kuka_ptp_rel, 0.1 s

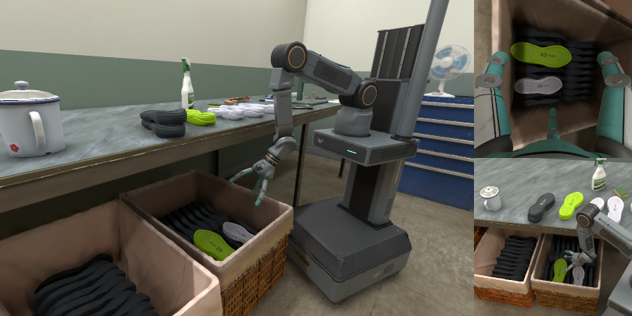R joints 2 66 125 20 -54 93, 558 -40 523, 58 -10 -81, 2 -99 14, 142, tips 0 -82 147, 71 41 147, -71 41 147. Torso joints 349. Camera 991 733 979, -41 -85 -33, -90 43 3

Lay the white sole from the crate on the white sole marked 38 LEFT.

PTP_REL {A1 0.77, A2 2.60, A3 -3.87, A4 0.70, A5 4.65, A6 -3.82}
